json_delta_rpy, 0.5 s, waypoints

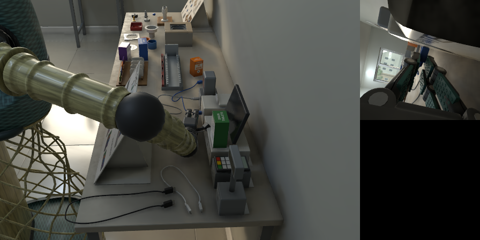R 735 -75 41, 36 93 -7, 0 -8 -100, 12. Base. Camera 393 -1217 853, 20 79 -58, 97 -24 1

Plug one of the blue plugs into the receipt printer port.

{"arm": {"position": {"x": -9.6, "y": -22.7, "z": 6.7}, "rotation": {"roll": -0.2, "pitch": 0.1, "yaw": 0.0}, "grip": 0.21}, "base": {"forward": -0.3, "left": 0.0, "turn_left": 0.0}}
